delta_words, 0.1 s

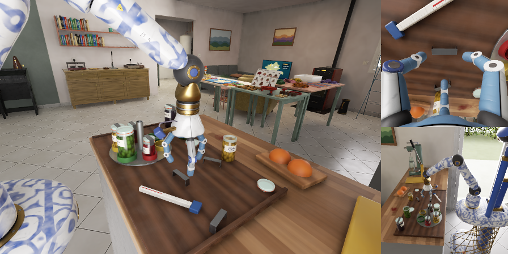R -3 298 466, 0 100 0, -22 0 97, 80, tips 0 -48 147, 41 24 146, -41 24 147. Base. Camera 366, 1 38 93, 100 -3 0

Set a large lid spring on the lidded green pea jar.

R down 5 open 1t500500500i500500500m499501500 B500500500
